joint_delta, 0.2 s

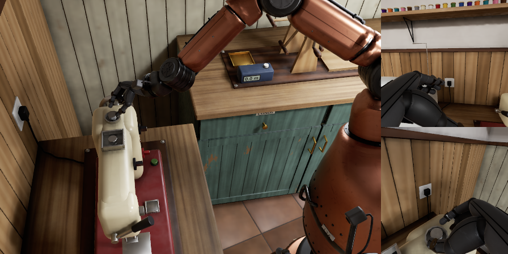R joints 17 48 8 85 52 -28 -7, 714 -316 287, 63 29 -72, 42 -91 0, 17, tips 12 19 105, 13 60 106, 5 37 62, -8 34 55. L joints 5 10 -18 145 -37 -49 52, 467 210 386, 53 -61 -59, -84 -49 -25, 81, tips 13 10 103, 18 -89 104, 3 -89 105, -11 -90 102. Torso joints 373. Camera 628 430 979, -11 -68 -73, -99 16 0

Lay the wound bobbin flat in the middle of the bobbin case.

R501507500493498502500499t500500500i500500500m500500500r500500500
